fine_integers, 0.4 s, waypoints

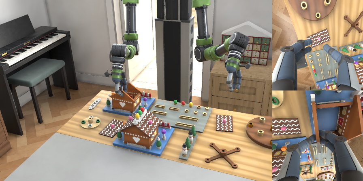R 560 -87 136, -8 9 -99, -100 -1 8, 2, tips 0 -10 144, 12 9 147, -12 9 146. L 449 490 204, 17 12 -98, 95 -29 12, 30, tips 0 24 145, 12 -23 146, -12 -24 147. Base. Camera 1863 635 951, -79 -39 -48, -41 91 -7
56048,-8674,13563,-22161,22047,1865,218,0,-1035,14440,1152,886,14655,-1151,900,14634,44891,48966,20400,25019,18709,3272,3025,0,2402,14503,1151,-2301,14626,-1151,-2365,14681,0,0,0

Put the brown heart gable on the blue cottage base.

56109,-9304,12763,-21975,21861,2207,0,0,719,13578,1151,-577,14017,-1151,-399,14044,44885,48960,20484,25116,18542,3279,3040,0,2410,14499,1152,-2244,14619,-1152,-2375,14675,21,0,1
